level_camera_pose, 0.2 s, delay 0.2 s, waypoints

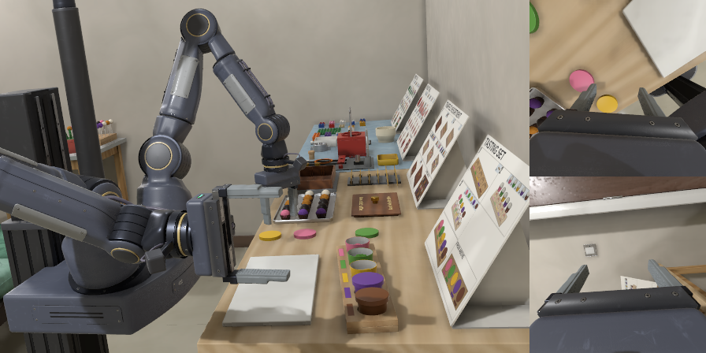R -8 259 763, 96 0 -28, 0 100 0, 110. L 0 436 1430, 0 100 0, -79 0 -61, 76. Base. Camera 520, -2 22 97, 100 9 0
R498565441596500472500600500110 L500609607500600500421500439076 B500500500

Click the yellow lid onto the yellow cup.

L493613625500600500422500438076 B500499500
